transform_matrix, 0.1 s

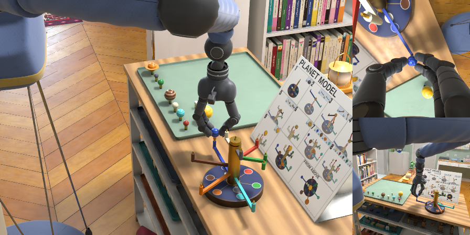R 645 -265 95, 0 -1 -100, -87 50 0, 16, tips 0 -20 176, 15 17 178, -15 19 178. Base. Camera 273 -1669 1047, 15 83 -53, 98 -18 -1
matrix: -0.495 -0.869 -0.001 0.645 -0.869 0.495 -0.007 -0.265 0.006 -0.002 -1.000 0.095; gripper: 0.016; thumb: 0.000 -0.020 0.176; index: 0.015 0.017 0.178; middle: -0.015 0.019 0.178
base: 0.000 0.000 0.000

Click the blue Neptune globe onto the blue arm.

matrix: -0.496 -0.868 0.000 0.644 -0.868 0.496 -0.006 -0.265 0.005 -0.003 -1.000 0.091; gripper: 0.001; thumb: 0.000 -0.011 0.173; index: 0.015 0.010 0.175; middle: -0.015 0.013 0.176
